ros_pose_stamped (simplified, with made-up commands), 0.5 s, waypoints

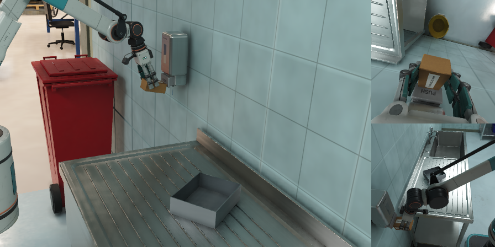R 769 198 237, 33 0 -94, 0 100 0, 66. Camera 86 -1537 760, 42 83 -36, 90 -44 4
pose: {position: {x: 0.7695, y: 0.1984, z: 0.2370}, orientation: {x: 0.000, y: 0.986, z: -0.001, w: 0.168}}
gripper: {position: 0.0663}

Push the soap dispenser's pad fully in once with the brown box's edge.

pose: {position: {x: 0.7893, y: 0.1984, z: 0.2383}, orientation: {x: 0.000, y: 0.985, z: -0.001, w: 0.173}}
gripper: {position: 0.0584}
